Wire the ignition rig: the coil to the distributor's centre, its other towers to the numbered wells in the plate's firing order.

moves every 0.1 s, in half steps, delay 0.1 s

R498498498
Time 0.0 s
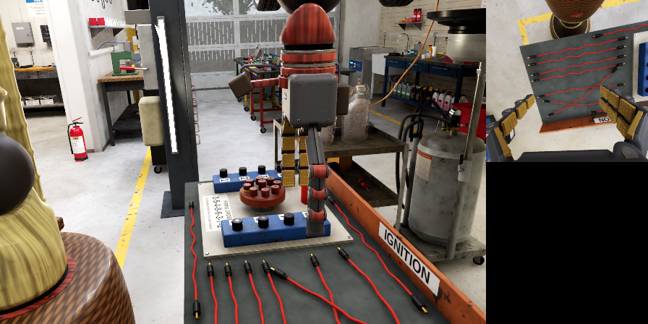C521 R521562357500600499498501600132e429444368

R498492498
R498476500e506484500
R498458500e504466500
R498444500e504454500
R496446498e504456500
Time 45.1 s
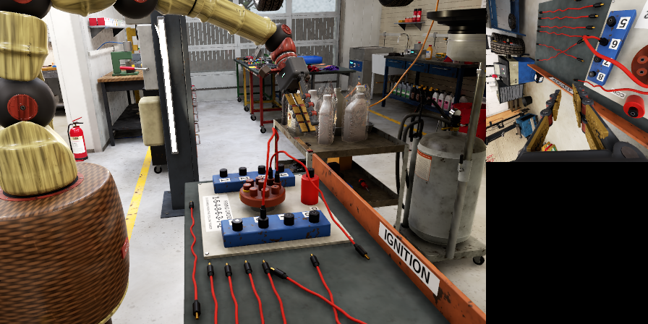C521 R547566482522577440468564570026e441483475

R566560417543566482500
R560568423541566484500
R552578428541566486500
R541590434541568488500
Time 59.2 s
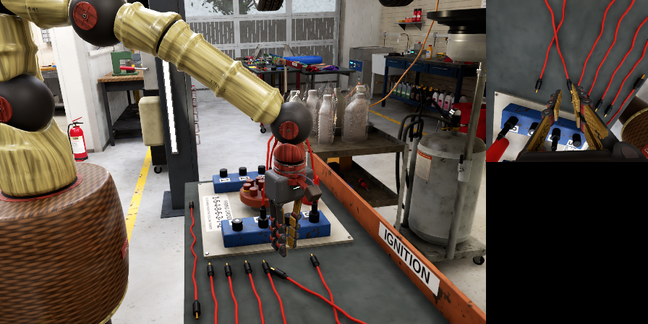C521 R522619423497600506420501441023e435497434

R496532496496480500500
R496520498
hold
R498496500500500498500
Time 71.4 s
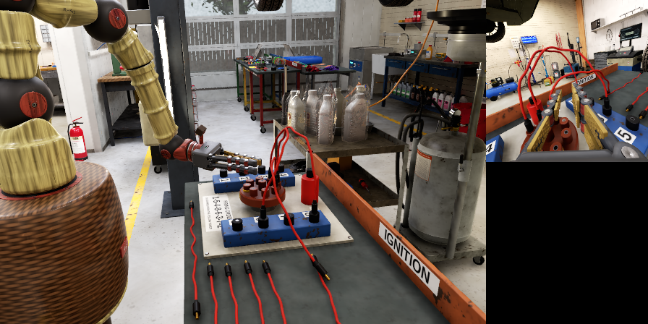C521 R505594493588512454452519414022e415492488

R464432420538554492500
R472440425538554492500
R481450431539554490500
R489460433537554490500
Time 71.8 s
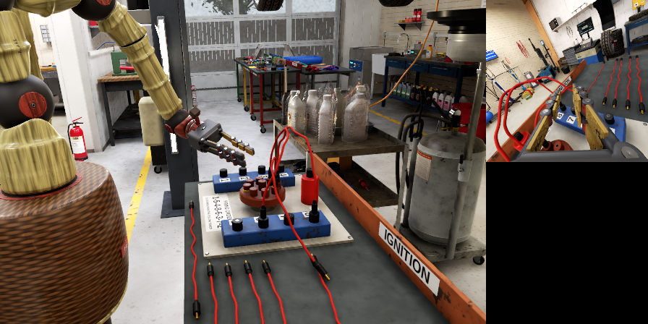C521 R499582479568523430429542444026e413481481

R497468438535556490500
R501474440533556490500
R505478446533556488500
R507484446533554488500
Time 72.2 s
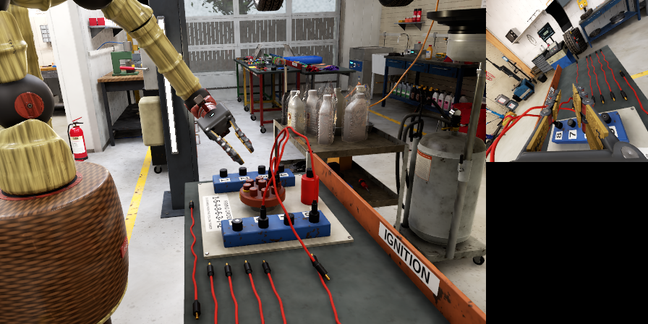C521 R500577467541537417419556485026e417476476

R511488446533554488500
R517492447531556487500
R520494451531556487500
R524498453529554487500
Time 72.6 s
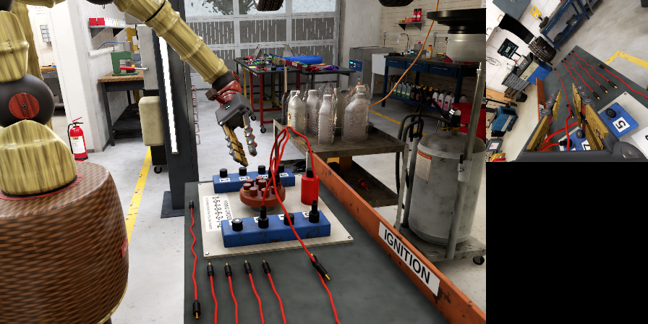C521 R502576458516551415424561523026e422475472

R526500453529554485500
R528502451529556485500
R532504452529556485500
R534508452527556487500
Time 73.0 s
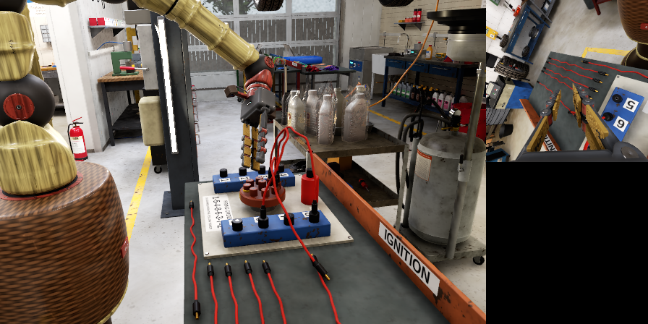C521 R509577448487569429451558565026e434475464

R536512452527556487500
R538514452527556487500
R540516452527556485500
R542522452527554487500
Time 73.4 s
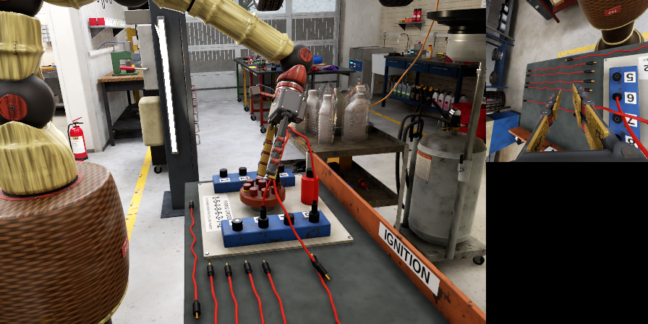C521 R517580440471580448481548586026e442477458

R544528452529554487500
R548536452529556489500
R552544453529556489500
R556558457528554491500
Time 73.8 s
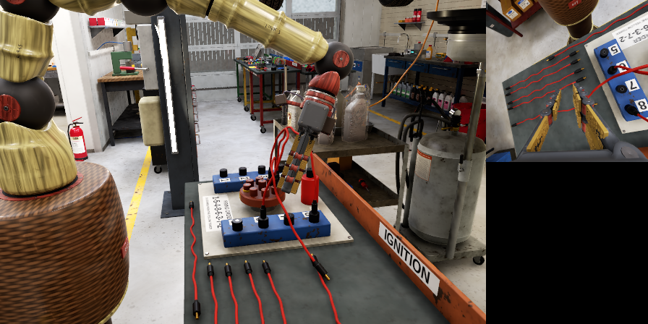C521 R526586431463590478520531593026e453482446

R558570461528552491500
R558578467528552493500
R555580473530552495500
R551582478528546497500
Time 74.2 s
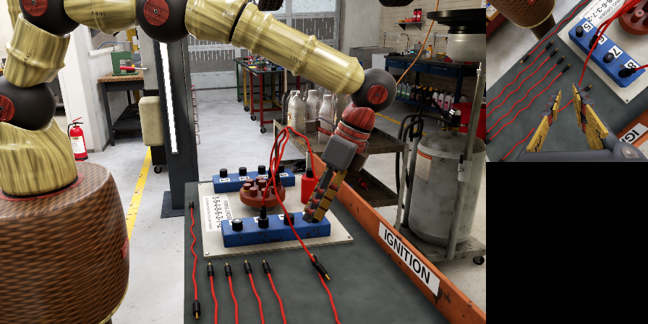C521 R539601423464593510554512583026e465495432

R543584482522534497500
R526576491514522499500
R508556500508512498500
R498532508
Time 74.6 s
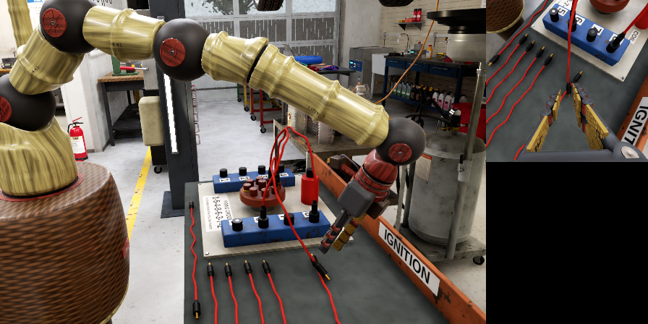C521 R547617420468590531571501570026e473512421

hold
hold
hold
hold
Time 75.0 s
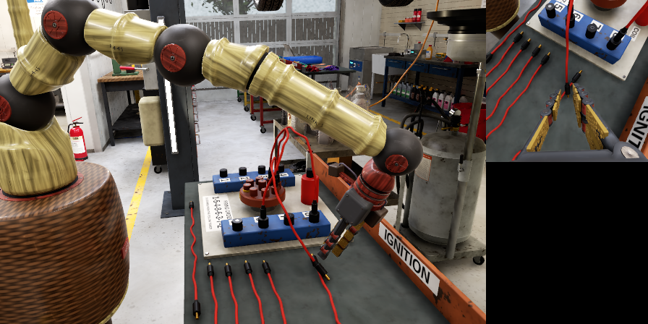C521 R546620420469590532572500569026e473514421

hold
hold
R496496504
R496496506
R496496506
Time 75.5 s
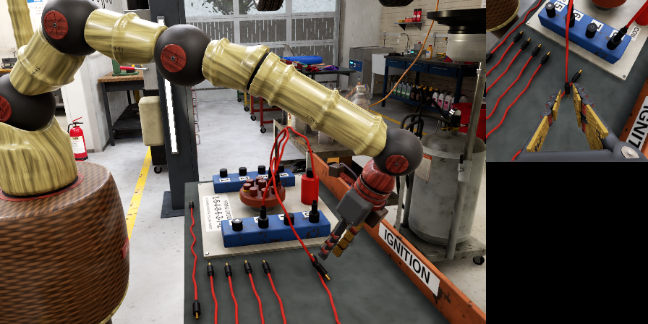C521 R546620421469590532572500569026e474514421

hold
hold
R488518507500496500500
R479540515500492500500
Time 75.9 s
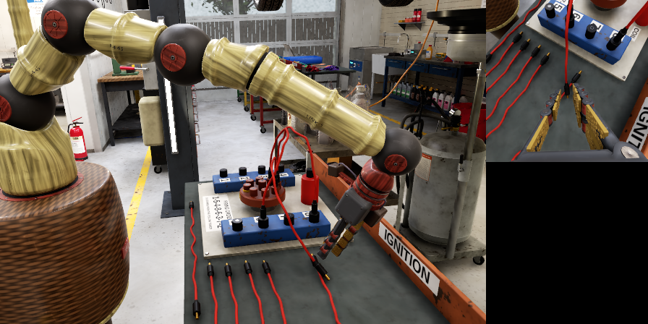C521 R546620421469590532572500569026e473514421

R473550519
R481540517500496500500
R483532513
R485526511
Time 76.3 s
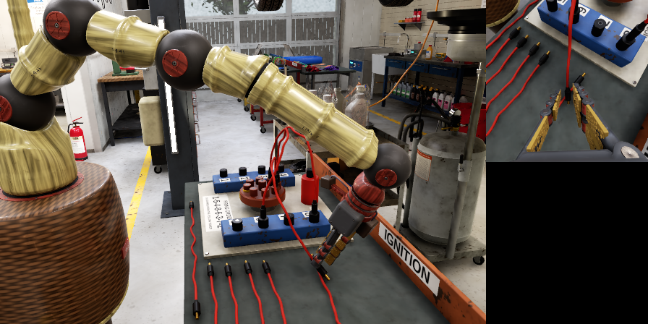C521 R543629424468590531569500572026e473517423

R492512506
hold
R498496500
R496498500500500500474
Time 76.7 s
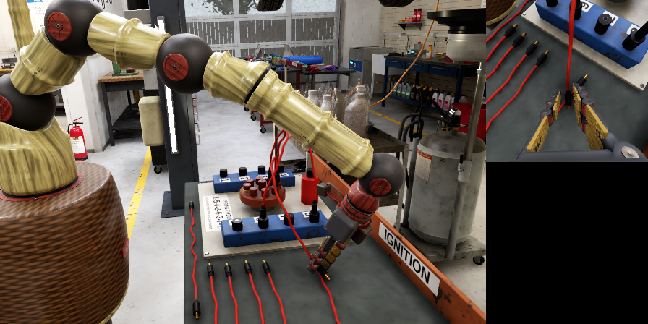C521 R541633425468589531569500573026e473518423

hold
R498496502
hold
hold
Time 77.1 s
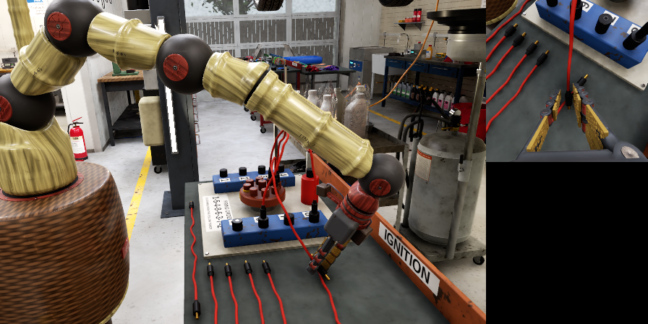C521 R541633425467589531569500573026e473518423

hold
hold
hold
hold
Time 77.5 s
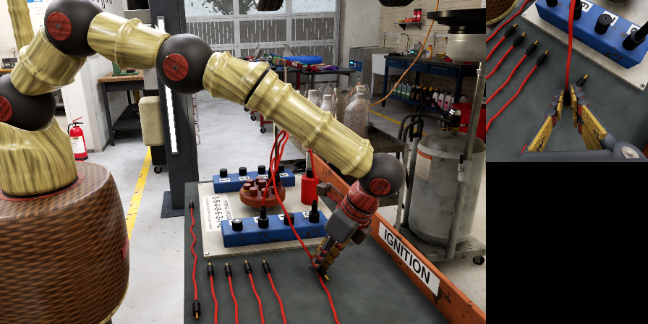C521 R541633425467589531569500573015e474518423

hold
hold
hold
hold
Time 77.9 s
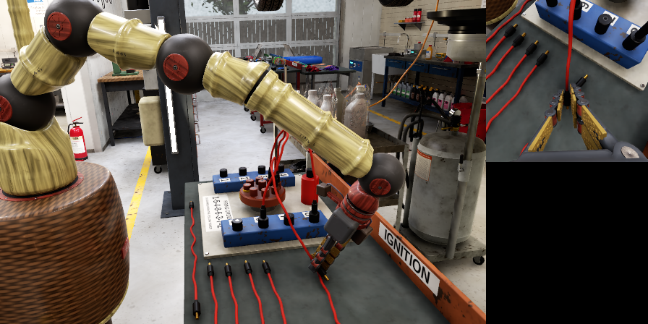C521 R541633425467589531569500573014e474518423

hold
R500482498500496500500
R502462496500492498500
R506434496498480498500
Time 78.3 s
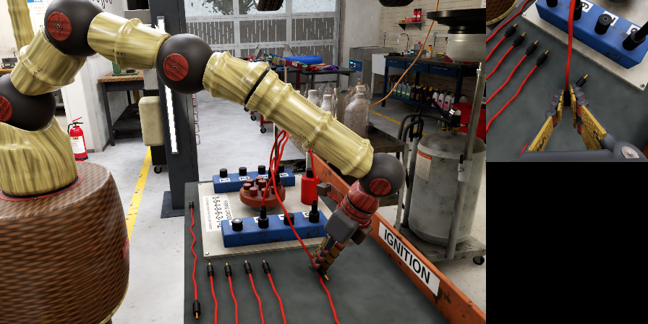C521 R541632425467589531568500573013e474518423

R504412504498468498500e505476520
R501396524496446496500e500466542
R494392546496430494500
R491388562496420494500
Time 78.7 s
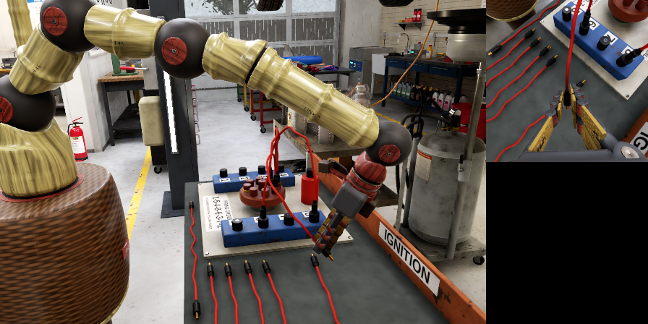C521 R543617426464591522551499586013e472510427

R489388566498418494500
R487386567498416494500
R487382567500416494500
R488380572502416496500
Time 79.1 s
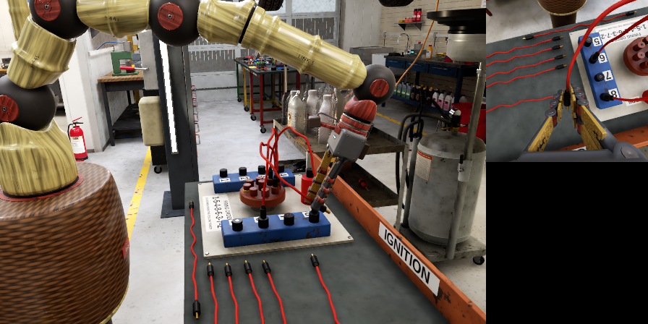C521 R541596438463593499498500600013e467495441

R488382572502416496500
R488388578500416500500
R484392581498416502500e465458560
R482400587494416506500e469470563
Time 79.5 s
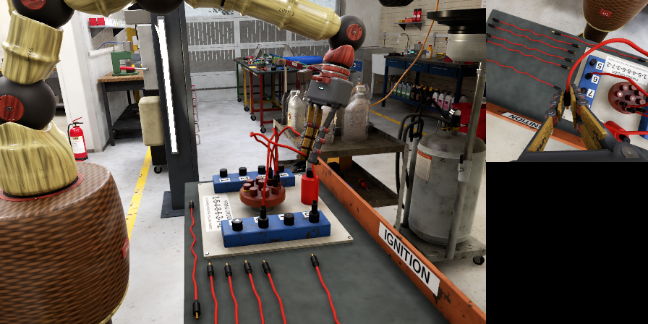C521 R539573453472594480443500582013e457480453

R482408589492418508500e469474565
R481420595486422509500e473480567
R479430597484426509500e473486567
R477444601480430507500
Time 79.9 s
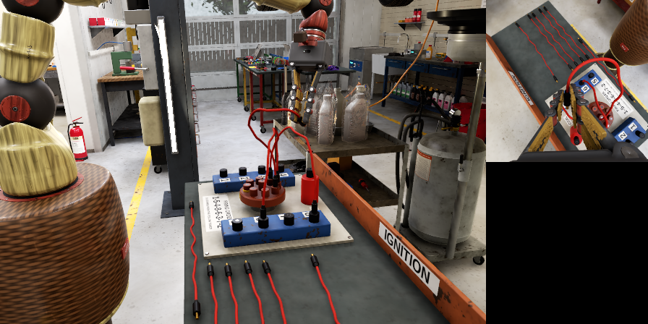C521 R536554471484591461407500538013e448472465

R477450601478432503500
R475462605474436499500
R475468609474438497500
R472482613472442495500
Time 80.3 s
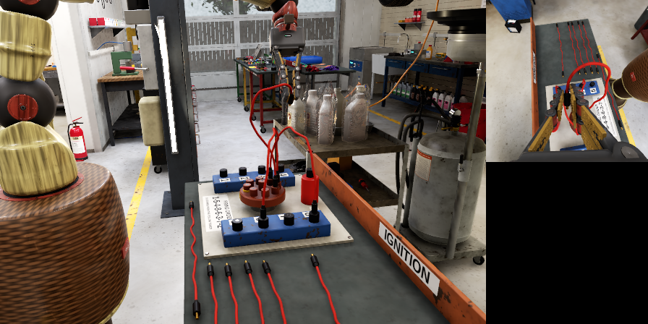C521 R532545493505583444400500491013e439469478

R474488617472446493500
R472502617473450489500
R470512619473452485500
R468530617473454481500
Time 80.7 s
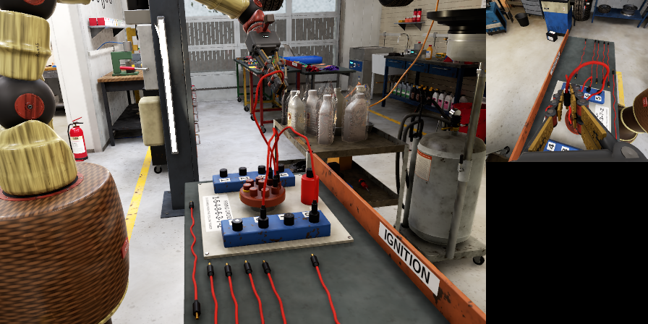C521 R527543517532570436411499454013e430469490

R466546612473460479500
R467568603475466479500
R469584593479472479500
R472602575483478481500
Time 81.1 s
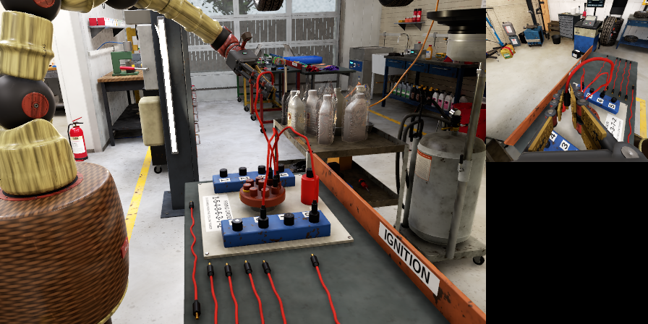C521 R521551540559551437427498431013e423477503

R473612559487484483500
R474622547489488487500
R474624543491490488500
R476624541493492488500
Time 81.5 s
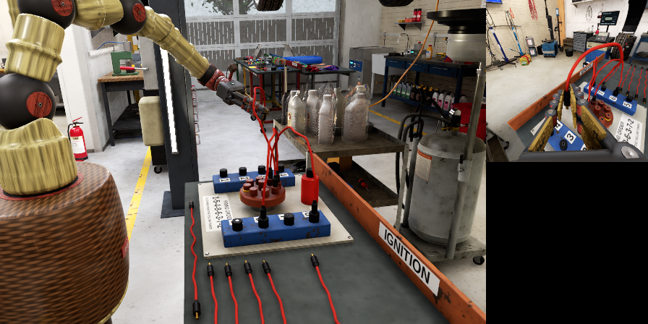C521 R515577556572536441437498422013e421498519

R478622535493494488500
R487614521493496488500
R498600506491496488500
R504572494492496490500
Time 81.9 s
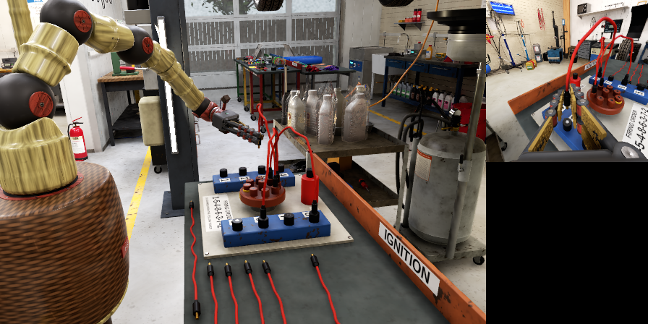C521 R511601563577525441440498420013e422520529

R507546488496498494500
R504518490
hold
hold
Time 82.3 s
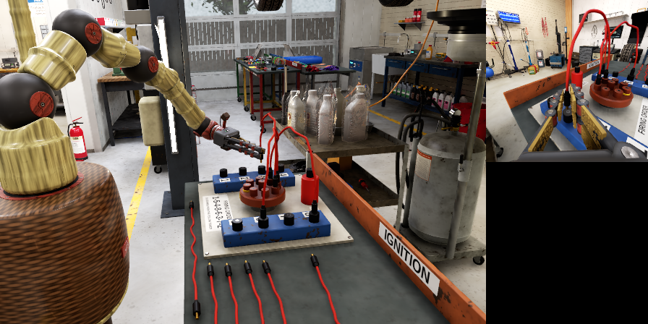C521 R513610562579520442441498419013e423526530

hold
hold
hold
R498496496
R498496492500500498500
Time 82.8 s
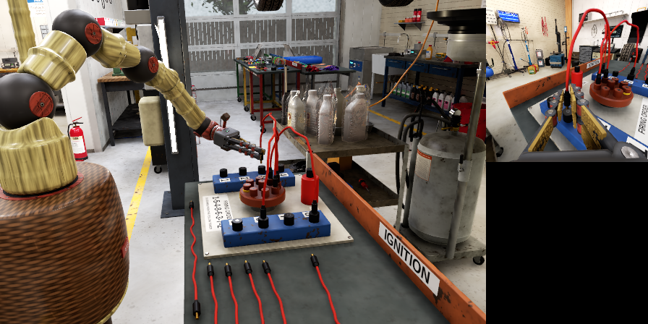C521 R513610562579521442441498419013e423526530

Re496528490
R498494494
hold
hold
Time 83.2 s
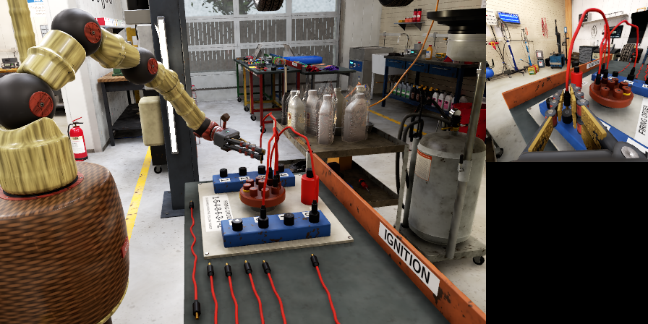C521 R513609562579520442441498419013e422527529

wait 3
R498496496
hold
hold
R498502498498500500500
R498506500498500502500
R498510500
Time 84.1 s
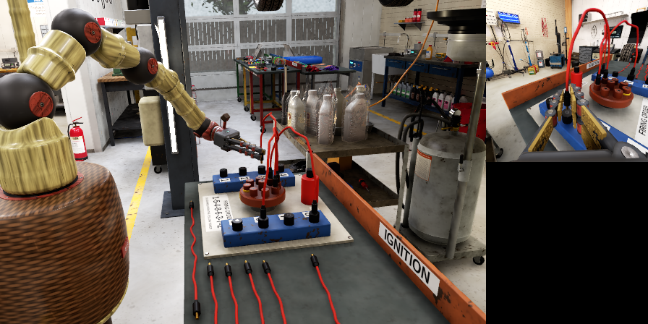C521 R513610561579520442441498419013e423528529

R498506500
R496508496
R496508496
R498506496
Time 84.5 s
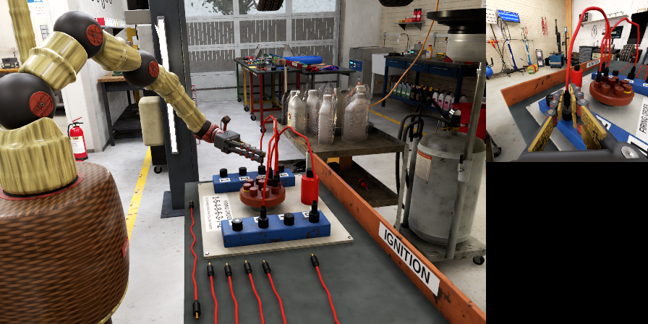C521 R513612562579520442441497419013e423529529

hold
hold
hold
R498508496502500502500
R496516494502500504500
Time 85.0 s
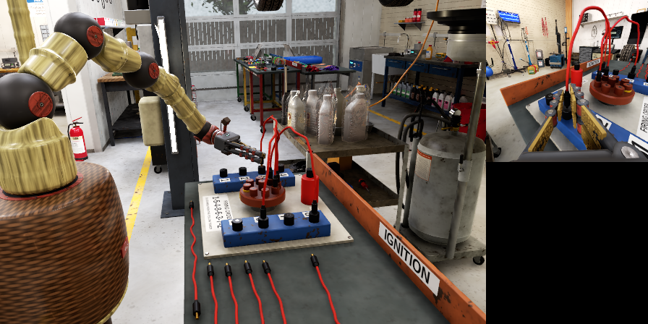C521 R513613562579520442441497419013e423530530

R496524492504500506500
R496530492
R496532490504500506500
R496538490504500508500
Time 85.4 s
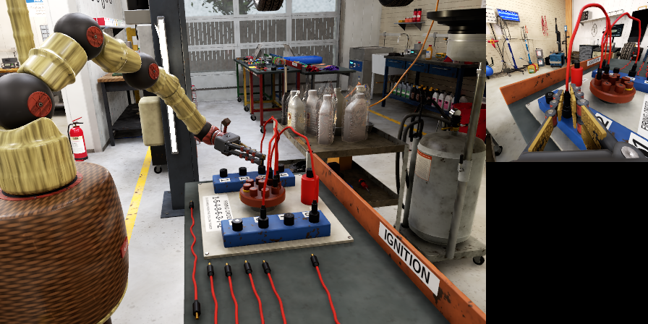C521 R513615562579521442441498419013e423532530

R497542488
R497544488
R497538488
R497534488
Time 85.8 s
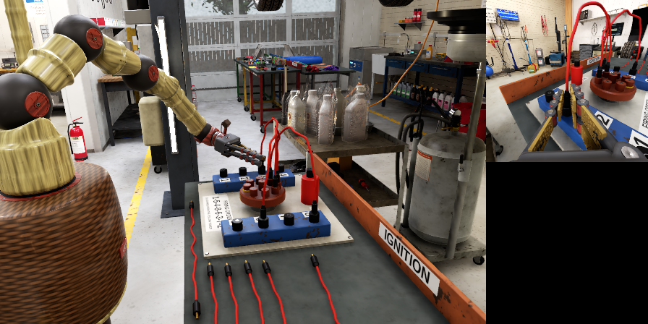C521 R513616561579521442441498419013e424533530

R496520492500500506500
R496504496498500502500
R496496498496500500500
R496490498
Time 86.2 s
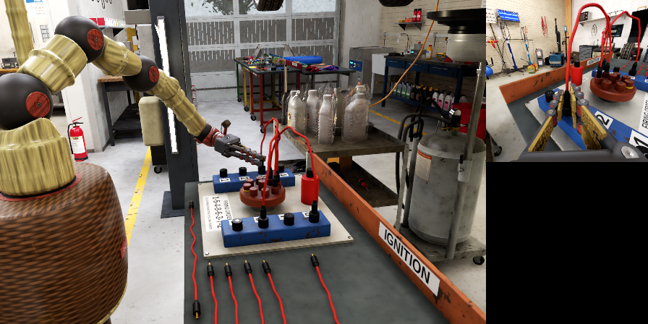C521 R513616562579520442441497419013e424533530

R496488498500498498500
hold
hold
R498492498502500500510
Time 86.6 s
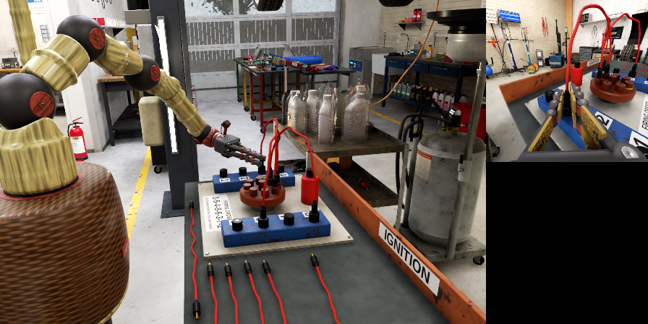C521 R513616562579520442441496419013e423532530

R498496498
hold
R496494500
R488490505
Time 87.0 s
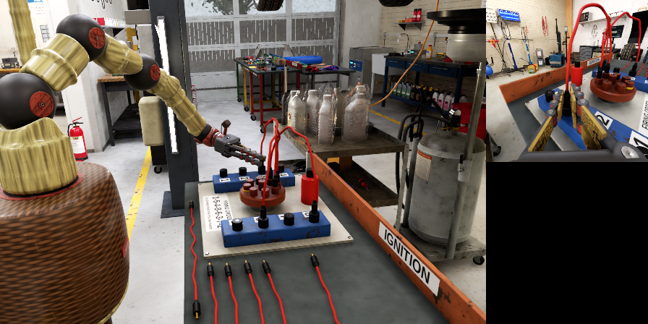C521 R513616562579520442441497419014e423532530

R473484511502502502500
R454472506508504504500e478488495
R438462489514508507500
R445464443520512509500
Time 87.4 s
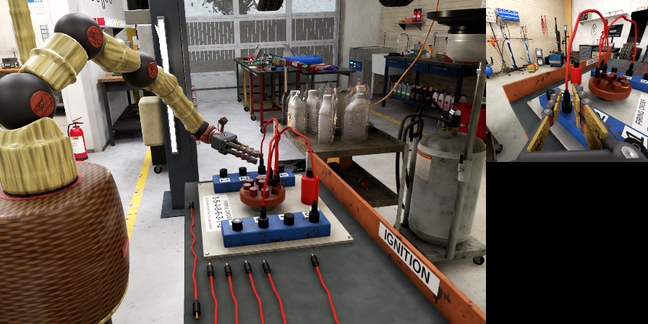C521 R507613564578523441440498420023e419526529

R459472400525514513503
R472482370529518517500
R478484367531520518500
R480486367531520518500
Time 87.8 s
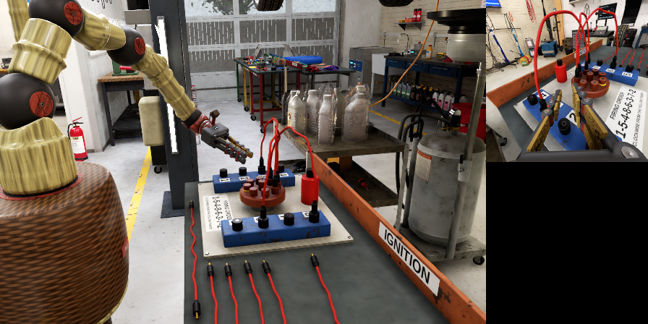C521 R500608548571538441434505425024e417510519

R481486365531520518500
R481484363531522520500
R483484361533522520500
R487486361533522520500
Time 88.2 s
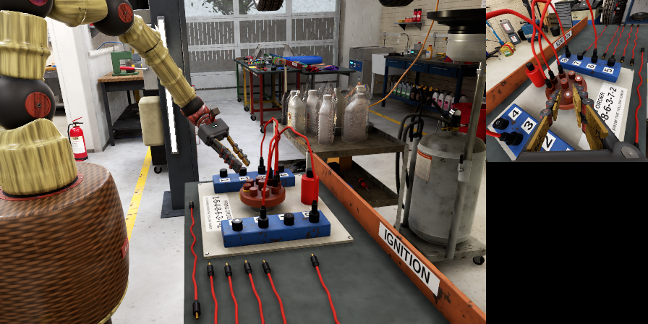C521 R496606522558559443424512436026e416489499

R487488359533520520500
R493490361531520520500
R499490364531520518500
R509494366533522518500
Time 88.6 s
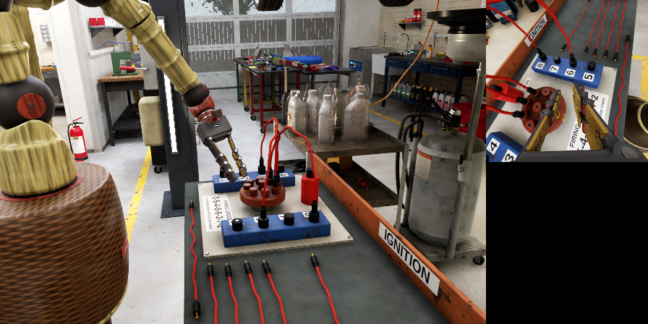C521 R494604495542578453415515449026e414474476

R517496367533520520500
R532502369531520520500
R546508376531520518500
R564514387529518515500
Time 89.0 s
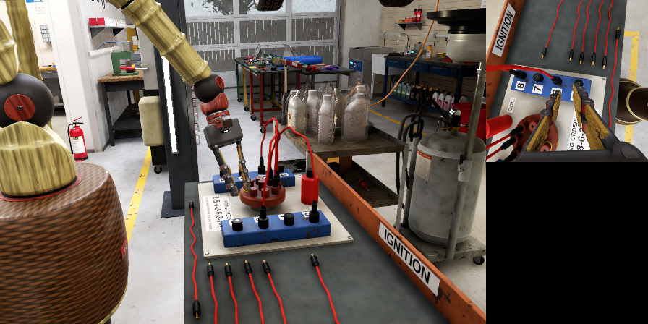C521 R499604465523593470406512467026e418464457

R579518398527516515500
R592526414523514513500
R604530427521512511500
R609532437520510509500
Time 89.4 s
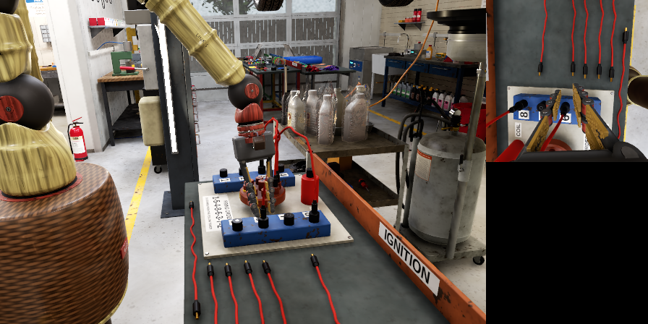C521 R516609446510599487402507480026e438468447

R609532441518510509500
R595536449518510507500
R576540458516508507500
R547540474514506505500
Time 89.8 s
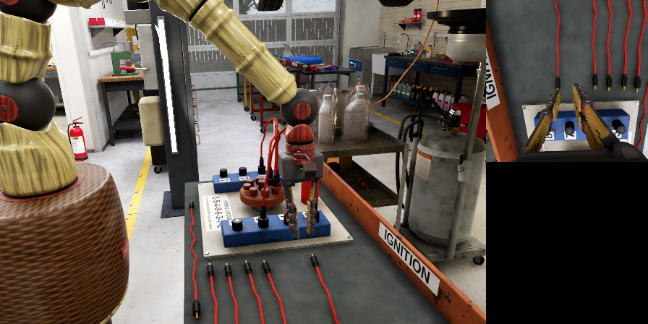C521 R535616436502600498401502487026e453478440

R520534491510504502500
R500520502504504500500
R496506504
hold
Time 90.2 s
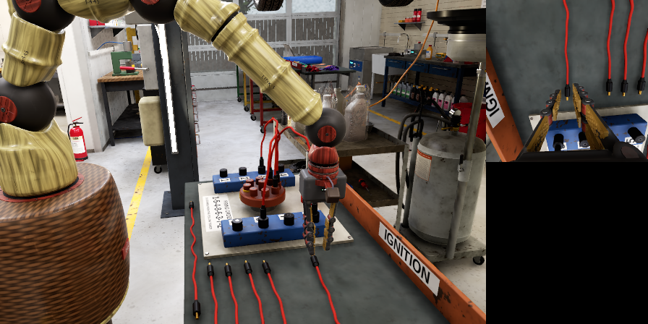C521 R542623432499600505400499491026e461486436

hold
hold
hold
hold
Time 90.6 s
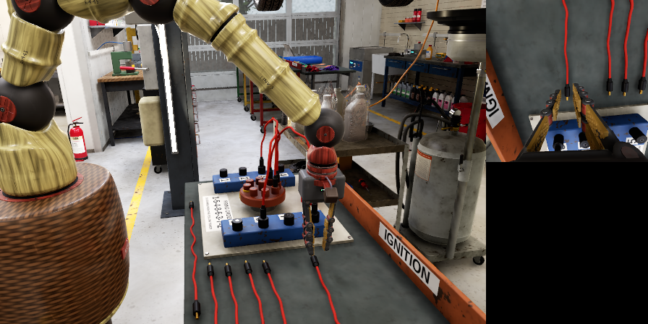C521 R542624432499600505400500491026e461487436

R496496502
hold
hold
R498498500
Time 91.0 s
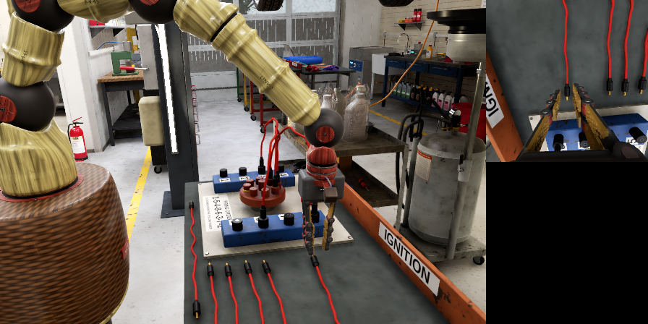C521 R542624433500600505400500491026e461487436

hold
hold
R496520502500504500500
R496542504500508500500
R494554504502508500500
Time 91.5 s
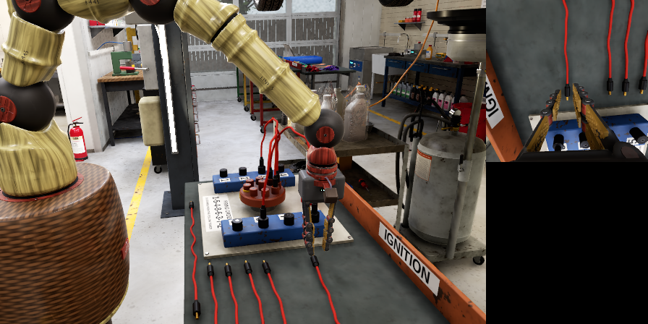C521 R542625433500600505400500492026e462487436

R498544502
R496534500
R498524502
R498512502
